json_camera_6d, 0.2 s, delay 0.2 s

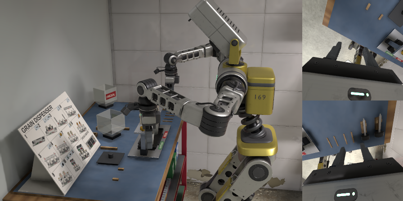R 109 -25 2153, 2 94 35, 21 -34 92, 46. L -10 151 1461, 2 94 35, -9 -35 93, 66. Base. Camera 1628, -3 -94 -35
{"right": {"position": [0.109, -0.025, 2.153], "rotation": [-0.978, -0.052, 0.203, 0.209, -0.343, 0.916], "gripper": 0.046}, "left": {"position": [-0.010, 0.151, 1.461], "rotation": [-0.996, 0.050, -0.077, -0.089, -0.346, 0.934], "gripper": 0.066}, "base": [0.000, 0.000, 0.000]}

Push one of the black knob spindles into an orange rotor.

{"right": {"position": [0.125, -0.015, 2.203], "rotation": [-0.977, -0.053, 0.204, 0.210, -0.347, 0.914], "gripper": 0.046}, "left": {"position": [-0.010, 0.152, 1.462], "rotation": [-0.996, 0.050, -0.077, -0.089, -0.346, 0.934], "gripper": 0.066}, "base": [0.000, 0.000, 0.000]}
